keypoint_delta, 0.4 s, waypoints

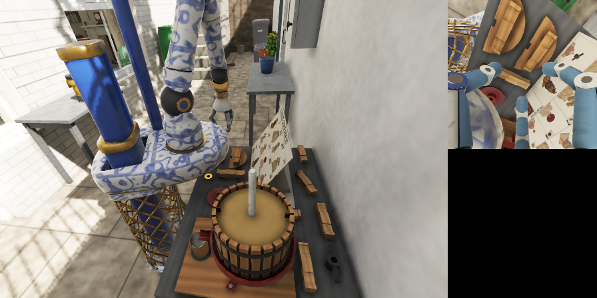R -32 487 869, 1 100 -2, 99 -1 -14, 62, tips 0 -39 147, 34 20 146, -34 19 147. Base. Camera 701, -4 58 81, 100 8 0

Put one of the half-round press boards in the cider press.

R451651539495500504504502501t500500500i500500500m500500500 B500500500
